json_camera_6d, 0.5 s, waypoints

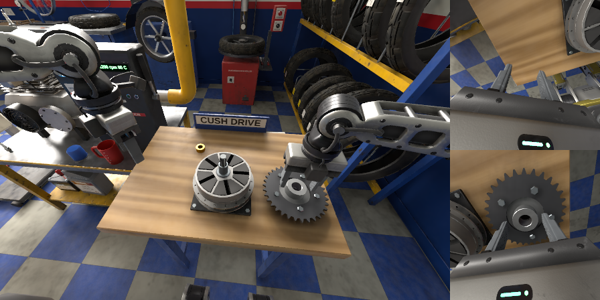R 193 89 425, 0 70 71, 99 12 -11, 66. L -224 3 386, 0 70 71, 77 46 -45, 52. Base. Head 6 45. Camera 428, 0 -70 -71
{"right": {"position": [0.193, 0.089, 0.425], "rotation": [0.166, -0.701, 0.693, 0.986, 0.121, -0.114], "gripper": 0.066}, "left": {"position": [-0.224, 0.003, 0.386], "rotation": [0.642, -0.543, 0.541, 0.766, 0.458, -0.451], "gripper": 0.052}, "base": [0.000, 0.000, 0.000], "head": [0.111, 0.790]}

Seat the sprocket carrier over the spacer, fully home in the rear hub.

{"right": {"position": [0.193, 0.102, 0.437], "rotation": [0.166, -0.702, 0.692, 0.986, 0.122, -0.114], "gripper": 0.066}, "left": {"position": [-0.224, 0.003, 0.386], "rotation": [0.642, -0.543, 0.541, 0.766, 0.458, -0.451], "gripper": 0.052}, "base": [0.000, 0.000, 0.000], "head": [0.108, 0.790]}
